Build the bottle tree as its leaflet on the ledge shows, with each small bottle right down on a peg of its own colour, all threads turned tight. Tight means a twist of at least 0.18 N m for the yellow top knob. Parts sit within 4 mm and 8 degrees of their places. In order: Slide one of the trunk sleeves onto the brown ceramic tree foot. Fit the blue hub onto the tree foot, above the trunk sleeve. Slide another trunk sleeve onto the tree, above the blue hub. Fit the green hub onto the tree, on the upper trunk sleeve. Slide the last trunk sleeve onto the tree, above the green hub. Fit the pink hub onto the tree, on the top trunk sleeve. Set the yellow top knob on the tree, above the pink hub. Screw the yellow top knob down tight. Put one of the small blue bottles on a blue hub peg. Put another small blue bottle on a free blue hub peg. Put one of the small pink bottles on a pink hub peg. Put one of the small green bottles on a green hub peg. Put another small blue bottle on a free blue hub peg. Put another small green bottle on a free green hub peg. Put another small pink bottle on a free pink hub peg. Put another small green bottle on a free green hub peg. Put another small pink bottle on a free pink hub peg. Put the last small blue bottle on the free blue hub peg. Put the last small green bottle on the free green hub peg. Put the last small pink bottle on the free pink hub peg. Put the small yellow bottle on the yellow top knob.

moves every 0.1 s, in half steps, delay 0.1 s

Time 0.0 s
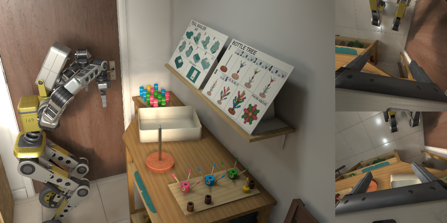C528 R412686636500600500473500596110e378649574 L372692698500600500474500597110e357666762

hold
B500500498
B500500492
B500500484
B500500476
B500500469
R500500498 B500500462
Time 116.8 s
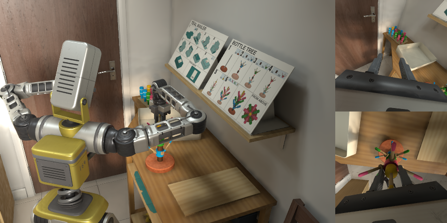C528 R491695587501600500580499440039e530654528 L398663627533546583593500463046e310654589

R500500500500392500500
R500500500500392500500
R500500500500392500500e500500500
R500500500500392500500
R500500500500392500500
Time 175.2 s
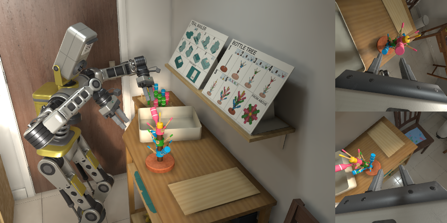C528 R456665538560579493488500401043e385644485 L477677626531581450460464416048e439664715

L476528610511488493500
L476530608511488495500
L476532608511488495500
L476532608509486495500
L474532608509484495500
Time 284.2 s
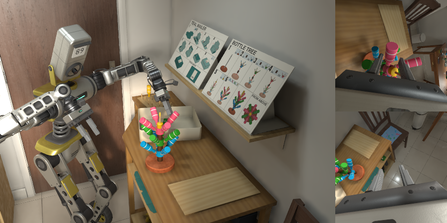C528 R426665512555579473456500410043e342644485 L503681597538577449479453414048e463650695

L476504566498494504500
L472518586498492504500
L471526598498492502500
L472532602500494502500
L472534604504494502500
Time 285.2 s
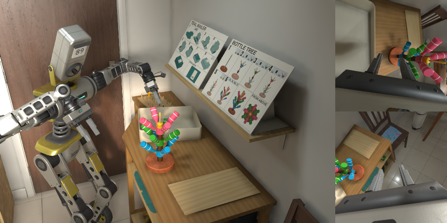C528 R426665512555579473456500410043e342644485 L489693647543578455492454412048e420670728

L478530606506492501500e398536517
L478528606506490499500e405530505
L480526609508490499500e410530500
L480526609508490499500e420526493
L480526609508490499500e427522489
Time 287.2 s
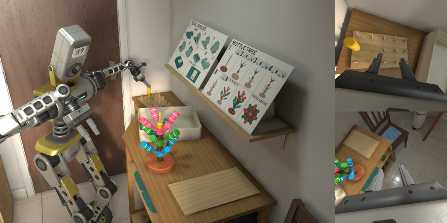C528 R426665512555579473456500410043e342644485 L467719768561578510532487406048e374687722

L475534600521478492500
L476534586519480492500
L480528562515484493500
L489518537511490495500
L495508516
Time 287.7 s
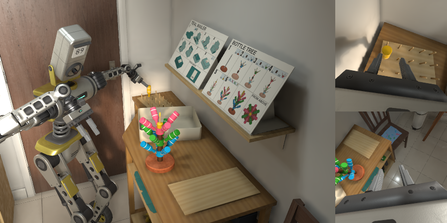C528 R426665512555579473456500410043e342644485 L460727790563571532547499412048e375692720

L500502504
hold
hold
hold
L508506503500498500500
L515516509
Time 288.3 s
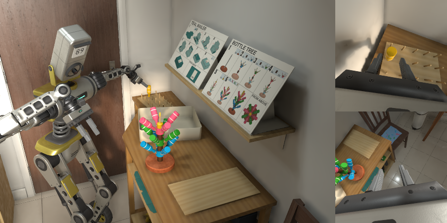C528 R426665512555579473456500410043e342644485 L460728791563570534548500412048e375692720

L527530515
L535536517
L529532515
L519522512
L509510507
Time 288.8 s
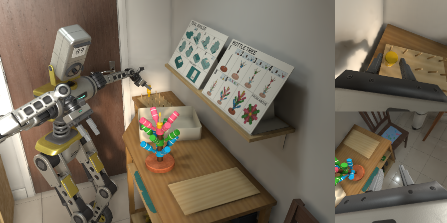C528 R427665512555579473456500410043e342644485 L467735795563570534548500412048e385694723

hold
hold
L498500500500500500479
hold
hold
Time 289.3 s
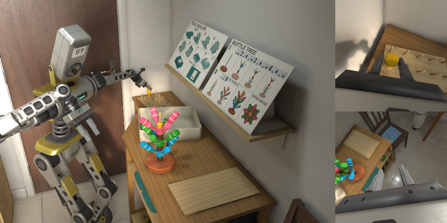C528 R426665512555579473456500410043e342644485 L468736796563570535548500412032e385694723

hold
L500498500
L500488500500500500494
L500472500e496494502
L502450500e495486506
L502436498e491476509
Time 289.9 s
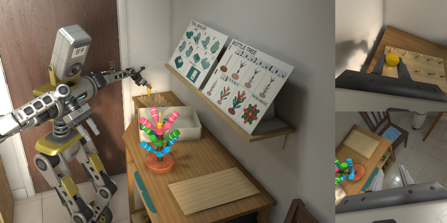C528 R426665512555579473456500410043e342644485 L468730796563570535548500413032e385692723

L505438486498504502500e491472509
L509446471496510504500e489476505
L515450445496512504500e484482503
L521450422494514501500
L525450408494516501500
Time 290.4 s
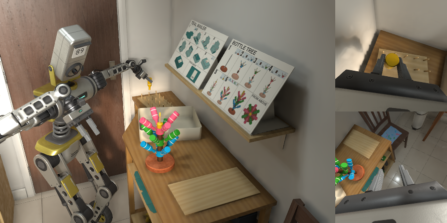C528 R427665512555579473456500410043e342644485 L471717787563572528542499409032e382687725

L525452402496516502500
L525456400498514502500e482492496
L525458400496514500500
L525460400496514500500
L526460398496514500500
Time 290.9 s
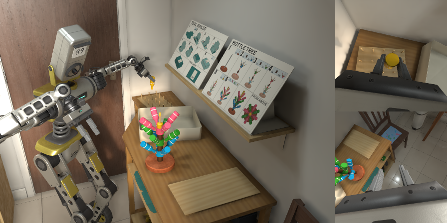C528 R426665512555579473456500410043e342644485 L477704760566574517530496405032e377684724

L526460398498514500500e508490505
L526460398498514500500e514496505
L524462398498514500500
L522464396498516500500
L522464396498516498500
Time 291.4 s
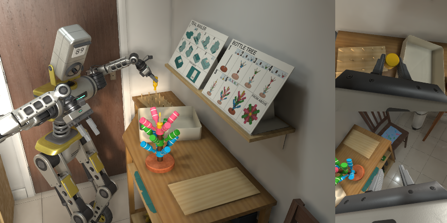C528 R426665512555579473456500410043e342644485 L484693729567574507516494401032e380679726

L522464396498516498500e539488512
L522464396498516500500e545488514
L520464395498514500500e555484513
L520466395500516498500e559482512
L518466395500516498500e563478510
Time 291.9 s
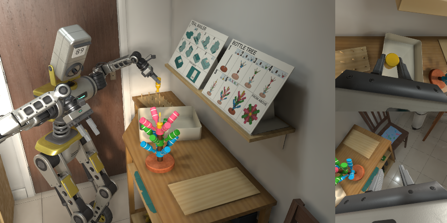C528 R426665512555579473456500410043e342644485 L490683701568573497502494400032e393675730

L518468393498516498500e574476505
L516468393498518498500e580474499
L516468393500518498500e587474496
L514470393500518498500e591472488
L514470393500518498500e594472483
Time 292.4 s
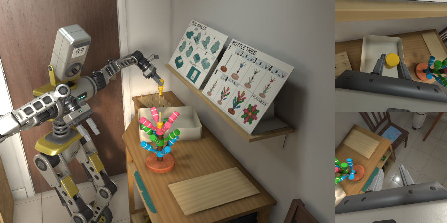C528 R426665512555579473456500410043e342644485 L494674672568572486486494401032e415668729

L512470393500518498500
L510472392500518498500
L508472392500520498500
L506472392500520498500
L506474390500522498500
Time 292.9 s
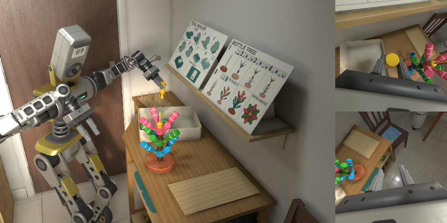C528 R426665512555579473456500410043e342644485 L496667645566571475470495405032e436661722

L504476390500522496500e574466439
L500476390500522496500
L498476389500524496500
L498478389500524498500
L494480391502526498500
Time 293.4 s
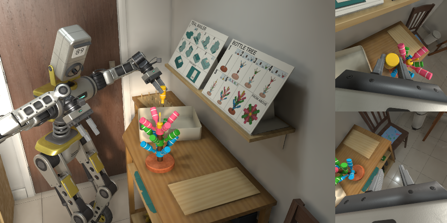C528 R426665512555579473456500410043e342644485 L497661615561570463451496413032e457652704

L490482391502526496500
L487486398502526496500
L488488411502524498500e524478436
L490492435500518498500
L492494459500510498500
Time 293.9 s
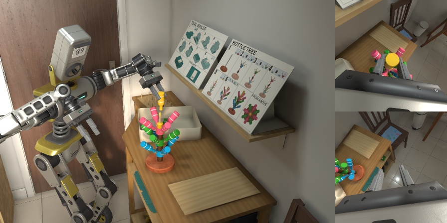C528 R427665512555579473456500410043e342644485 L494657587552570451431500427032e468646681

L496498484500504500500
hold
L500500500
L500500500
hold
hold
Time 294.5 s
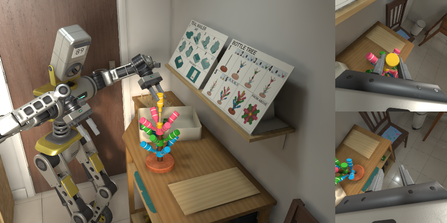C528 R426665512555579473456500410043e342644485 L493657585551570450430500429032e469645679

L500508502
L500520502500502500500
L500534500
L502544500
L502552502
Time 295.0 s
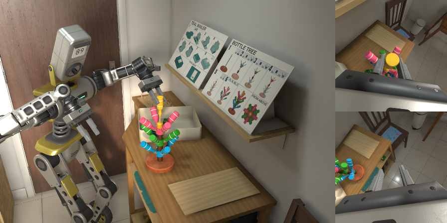C528 R426665512555579473456500410043e342644485 L493663585551570449429500429032e469649681

L500554502
L500544500
L500528500502500500511
L500512500
hold
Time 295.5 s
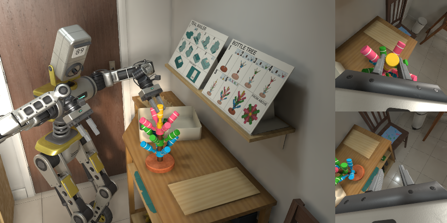C528 R426665512555579473456500410043e342644485 L493673585551570450429500429043e469653682

hold
L500498502
L493490507
L485480515
L471462527500498500500
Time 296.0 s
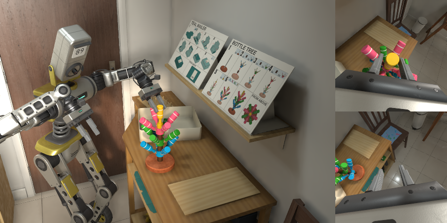C528 R427665512555579473456500410043e342644485 L492671586551570450429500429043e469653683

L462446543500496500500
L460438563500486502500
L465442579502476504500e472464538
L469448592504472504500
L473452598504474504500
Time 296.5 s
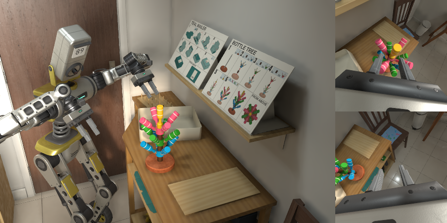C528 R427665512555579473456500410043e342644485 L483657602556571457439500421043e464646690

L475456594502476504500
L478460582502478502500
L484472559502484502500
L491482535502490502500
L496492518
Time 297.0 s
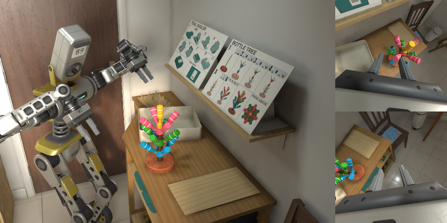C528 R426665512555579473456500410043e342644485 L477647623561573469455500411043e456643701

hold
hold
hold
hold
L500500500
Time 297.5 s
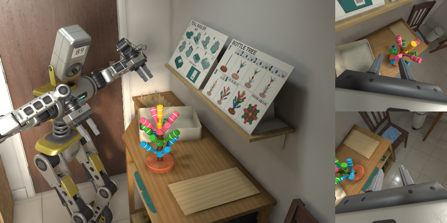C528 R426665512555579473456500410043e342644485 L477647624561573469455500410043e456643702

hold
hold
hold
hold
hold
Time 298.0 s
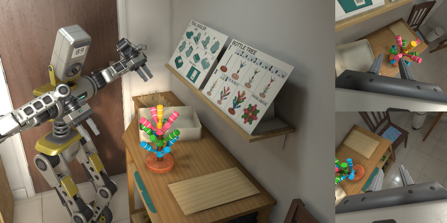C528 R426665512555579473456500410043e342644485 L477647624561573469455500410043e456643702

done
